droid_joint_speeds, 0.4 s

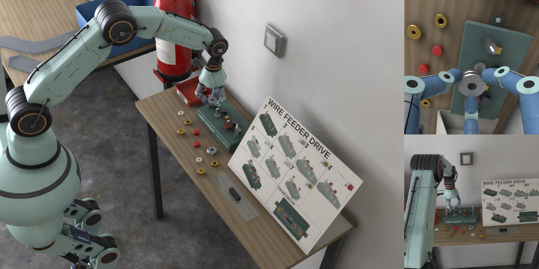R joints 4 39 77 1 57 10, 579 -39 130, -1 0 -100, 97 -24 -1, 28, tips 0 -21 146, 19 11 146, -20 11 146. Torso joints 269. Base. Camera -75 -1178 1361, 32 60 -73, 88 -47 1

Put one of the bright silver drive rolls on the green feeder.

[0.03, 0.18, -0.19, 0.01, 0.01, -0.03, 0.91, 0.000, 0.000, 0.000, 0.000, 0.000, 0.000, 0.000, 0.000, 0.000, 0.000, 0.000, 0.000, 0.000]
